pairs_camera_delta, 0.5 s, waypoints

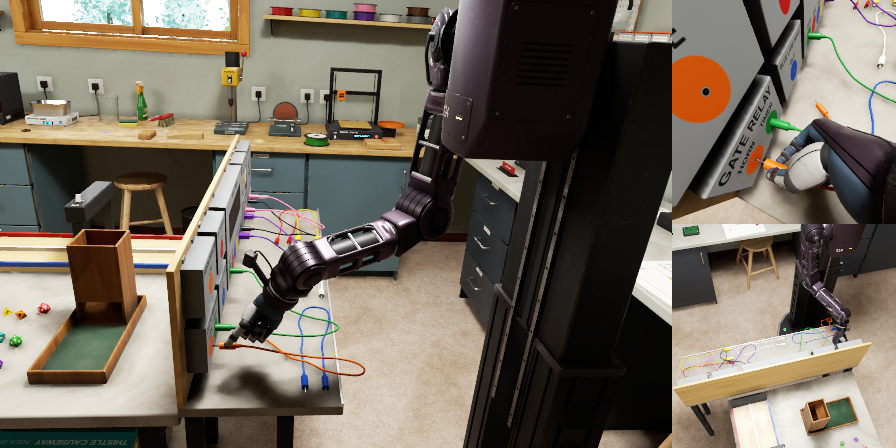R -185 211 871, -61 76 -23, -15 17 97, 2, tips 17 28 105, 13 49 106, 5 37 54, -8 35 48, -18 35 44. Base. Camera 611, 6 -93 -38

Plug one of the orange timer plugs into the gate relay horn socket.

position x=-7 y=-1 z=-1 rotation rx=+0.0 ry=-0.1 rz=-0.1 grip=-2 thumb thumb_x=-1 thumb_y=+8 thumb_z=-2 index index_x=+1 index_y=-9 index_z=-3 middle middle_x=+0 middle_y=+0 middle_z=+0 ring ring_x=+0 ring_y=+0 ring_z=+0 little little_x=+0 little_y=+0 little_z=+0 | base forward=+0 left=+0 turn_left=+0.0
